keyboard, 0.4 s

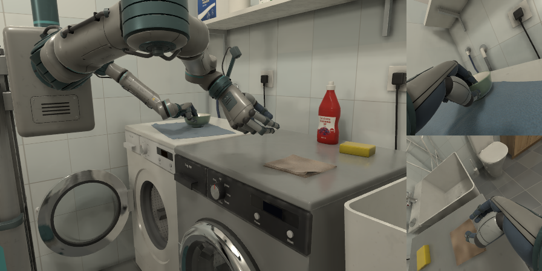R 164 117 732, 82 48 31, 3 50 -87, 30, tips 15 25 122, 23 70 123, 6 70 123, -9 32 79, -18 32 70. L -44 207 1420, 45 73 51, -16 63 -76, 3, tips 15 -41 121, 22 -61 122, 7 -57 123, -8 -29 64, -18 -31 56. Camera 1107, 0 20 98, 100 2 0

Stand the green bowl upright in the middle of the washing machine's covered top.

R> x1 L> z38 thumb 0 20 1 index 1 -16 1 middle 0 -17 0 ring 0 -1 6 little 1 0 10
